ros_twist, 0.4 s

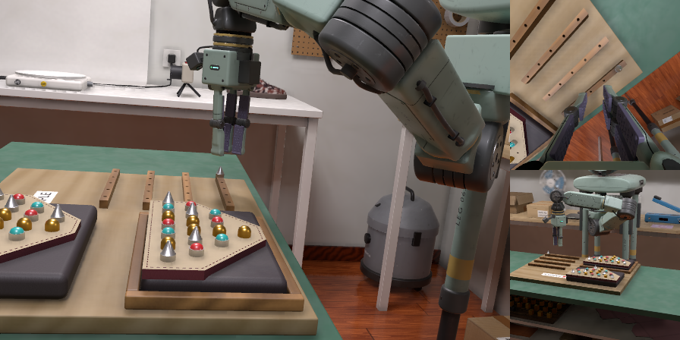R 572 -110 102, 0 1 -100, -67 -74 -1, 27. Camera 671 789 258, -16 -96 -21, -99 15 9

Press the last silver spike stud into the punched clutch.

twist: {linear: {x: -0.002, y: -0.129, z: -0.041}, angular: {x: 0.00, y: 0.00, z: 0.00}}
gripper: {position: 0.027}
